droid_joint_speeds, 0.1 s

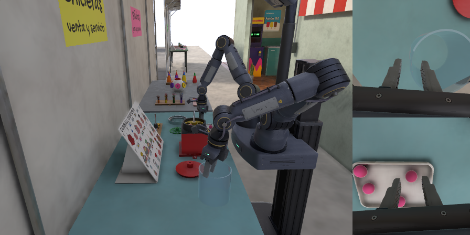R joints 34 25 -3 122 -36 26 -9, 313 -392 52, 0 0 -100, 7 -100 0, 36. L joints -87 -32 -103 114 -50 54 -29, 369 390 153, 17 -13 -98, -58 -81 1, 33. Torso joints 502. Base. Camera 484 1148 641, 0 -94 -34, -100 1 -2

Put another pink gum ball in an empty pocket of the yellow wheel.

[-0.02, 0.23, -0.13, -0.03, -0.12, -0.22, 0.08, 0.68, -0.01, 0.00, 0.00, 0.00, 0.00, 0.00, 0.01, 0.70, -0.001, 0.000, 0.000, 0.00]
